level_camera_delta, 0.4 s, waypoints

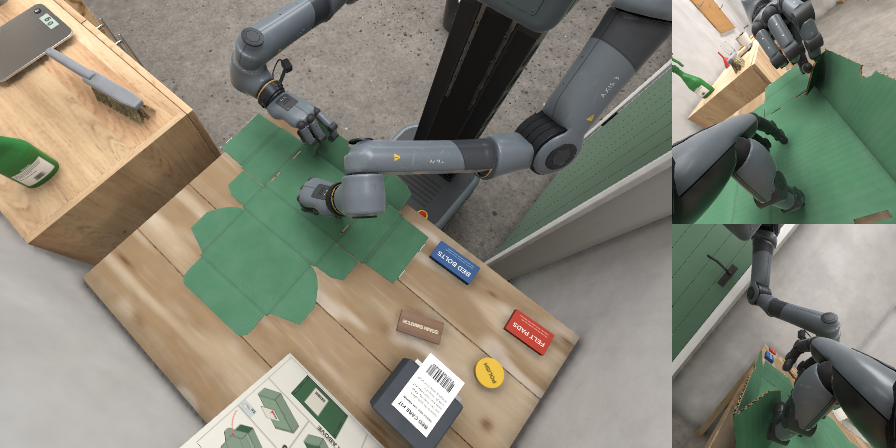R -46 680 443, 44 80 -40, 60 -60 -53, 28, tips 17 16 108, 27 77 109, 6 44 75, -13 40 67. L -46 735 308, 0 100 -1, 87 0 -50, 45, tips 16 -6 124, 28 -91 125, 6 -44 71, -13 -41 63. Base. Camera 754, -2 94 34, 100 2 0

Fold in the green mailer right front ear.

R536532510509497509499t500500500i500500500m500500500r500500500 L504517498500500498499t501500500i500503500m500500500r500500501 B500500500
